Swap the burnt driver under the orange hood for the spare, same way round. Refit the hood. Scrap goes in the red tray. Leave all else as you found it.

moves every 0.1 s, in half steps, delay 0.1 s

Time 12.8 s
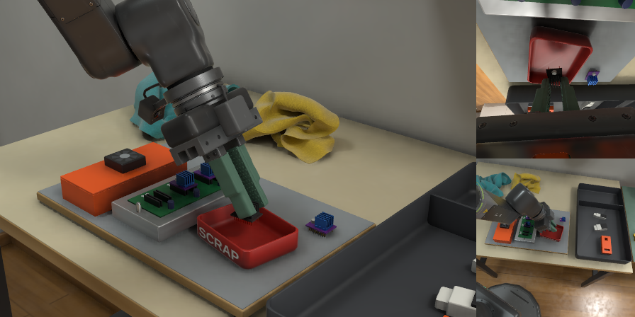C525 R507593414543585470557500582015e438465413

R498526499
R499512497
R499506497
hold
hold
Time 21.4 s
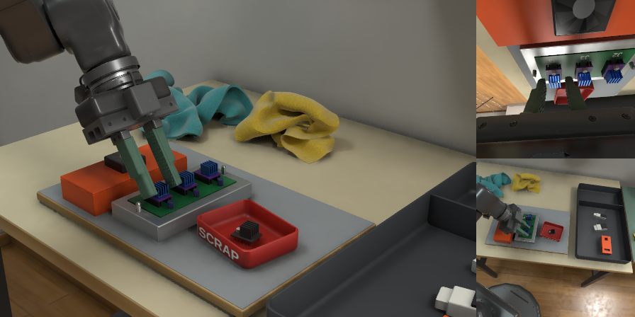C525 R480593428540583462569500573028e424464425

R488468515502500501500
R480466531502500501532
R466472551501500503500
R457480569
R453490572501500503500
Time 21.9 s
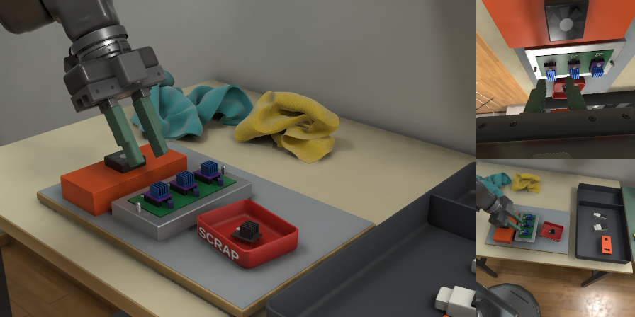C525 R474585437539584463569500573029e417460422

R458500565
R470510546502500501500
R484514526
R494510511
hold
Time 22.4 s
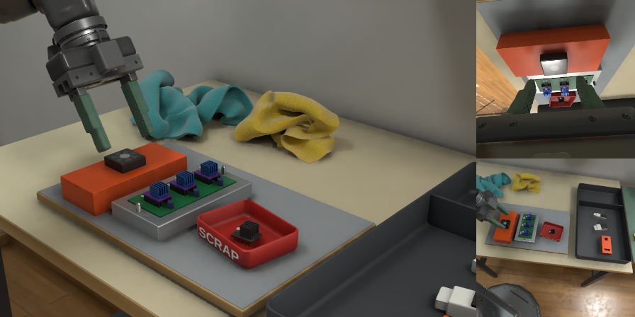C525 R466587450539585464569500573060e412462430

R499500497
hold
hold
hold
R501516498
R501534498
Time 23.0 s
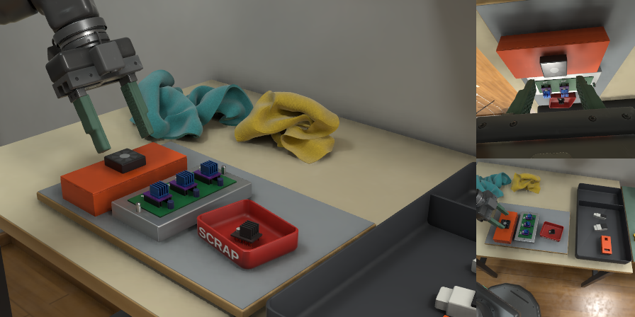C525 R466587451539585464569500573060e412462430

R499534497
R499524497
R499512497
hold
hold
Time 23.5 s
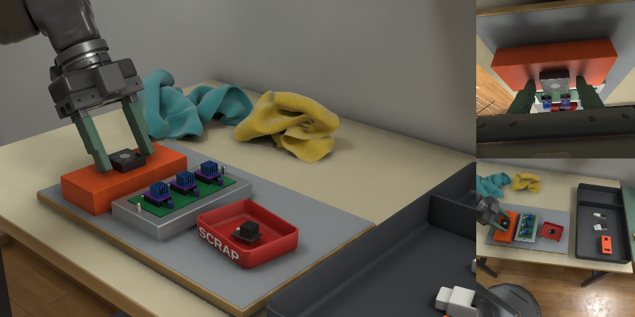C525 R466594450539585464569500573060e414466435

R501498498502500501460
hold
hold
hold
hold
hold
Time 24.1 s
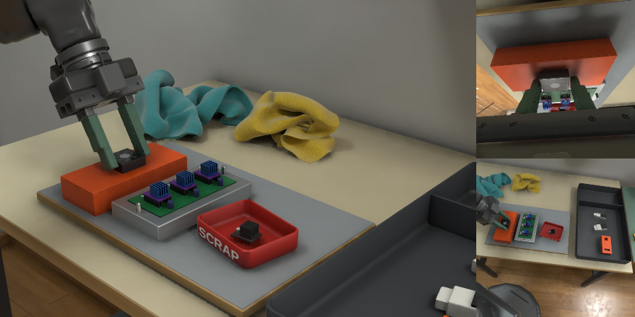C525 R466594450538585464569500573040e414466435

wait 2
R498490499
R501478498
R510460491
R522446483
R545438466
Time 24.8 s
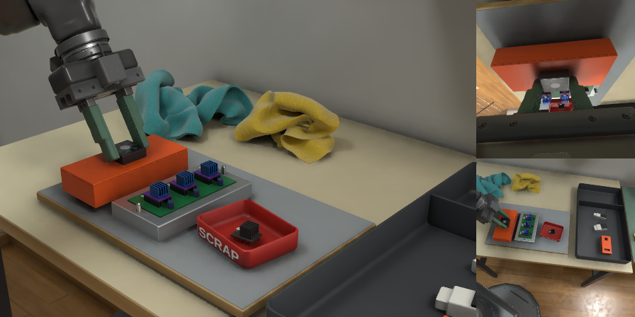C525 R467590450538585464569500573039e413463431

R565440452
R576466445
R573496449
R550522465
R521532484
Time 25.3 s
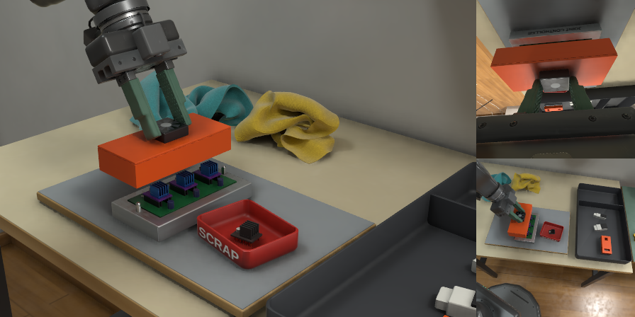C525 R483579439538586464569500573039e418459420

R504522495
hold
R499500497
hold
hold
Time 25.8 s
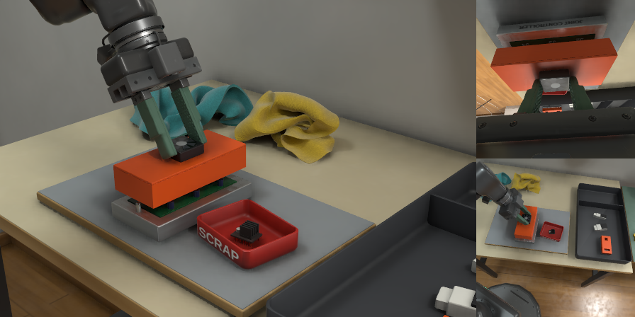C525 R486584437538585464569500573039e421461422

hold
R498500499
R498502499
R498506499
R501508498
R501508498
R498508499
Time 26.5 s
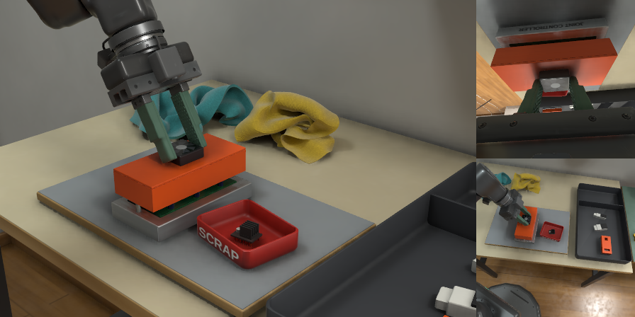C525 R486585437538585464569500573039e422462423

R498508499
R498508499
R499508497
R499508497
R499508497
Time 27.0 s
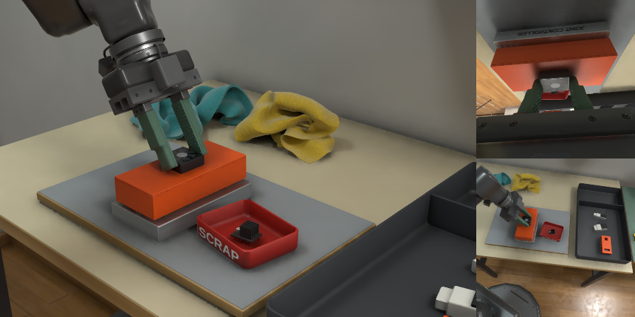C525 R486588437538585464569500573039e424463425

R498508499
R498510499
R500498500
hold
hold
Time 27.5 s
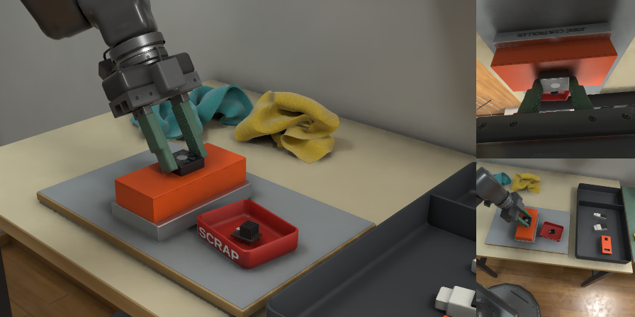C525 R486588437538585464569500573039e424463425

hold
hold
hold
R498500499500500500525
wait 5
R499498497
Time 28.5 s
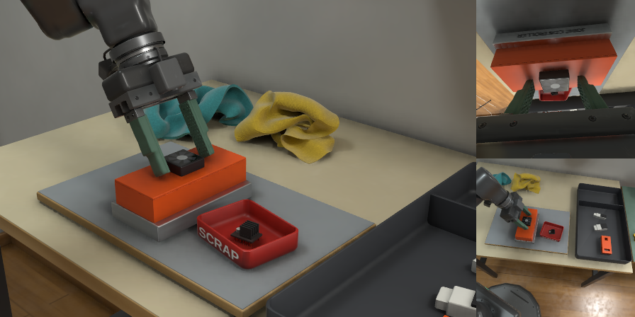C525 R486589437538585464569500573064e424464425

R499490497
R499478497
R489460494
R480444486
R464432476
R450426468
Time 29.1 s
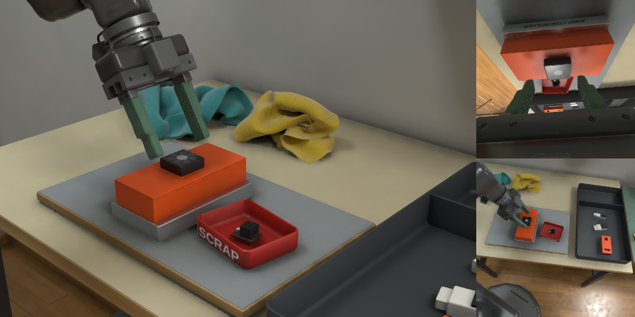C525 R484581436538585464569500573064e418460419

R453438472
R465460478
R483480489
hold
hold
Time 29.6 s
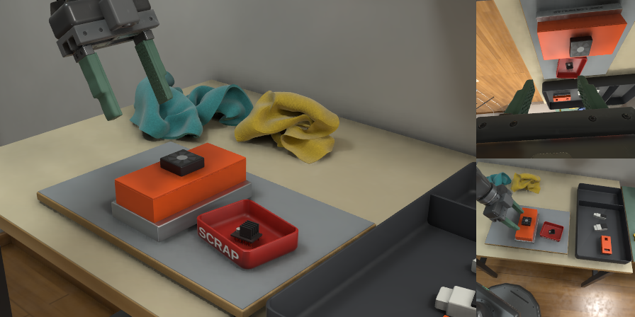C525 R474567430539585465568499573064e406453405

R501500498
hold
hold
hold
hold
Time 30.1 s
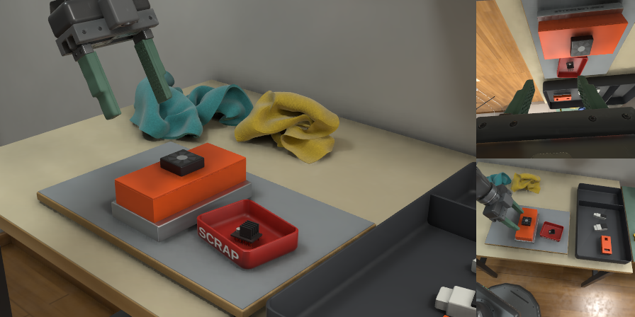C525 R474567429538585464569500573064e406453405

hold
hold
hold
hold
hold
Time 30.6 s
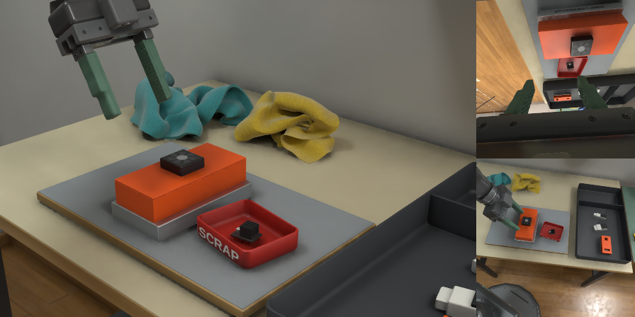C525 R474567430538585464569500573064e406453405

done
